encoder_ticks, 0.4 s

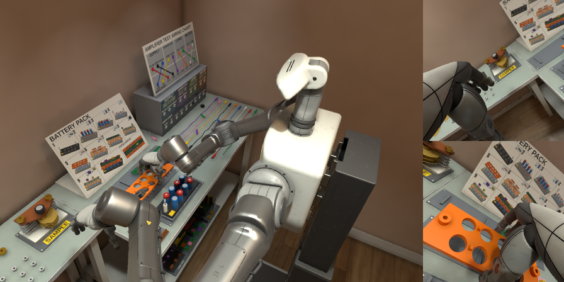R joints 49 17 -65 113 13 -106 85, 560 50 117, 3 1 -100, 100 -6 3, 49, tips 11 7 134, 16 97 135, 7 48 68, -11 46 60. L joints -15 97 6 144 54 -58 64, 464 401 247, 0 0 -100, -100 0 0, 104, tips 9 10 133, 25 -112 135, 7 -113 135, -11 -113 131. Torso joints 753. Base. Camera -19 739 1013, 33 -71 -62, -89 -46 5
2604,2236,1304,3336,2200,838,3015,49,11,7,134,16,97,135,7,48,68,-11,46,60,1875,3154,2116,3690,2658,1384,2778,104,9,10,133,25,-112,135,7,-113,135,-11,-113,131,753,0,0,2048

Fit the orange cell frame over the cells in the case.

2584,2307,1230,3533,2208,730,3114,34,12,31,132,17,73,135,7,48,68,-11,46,60,1877,3155,2115,3689,2659,1385,2778,104,9,10,133,25,-112,135,7,-113,135,-11,-113,131,752,0,0,2048
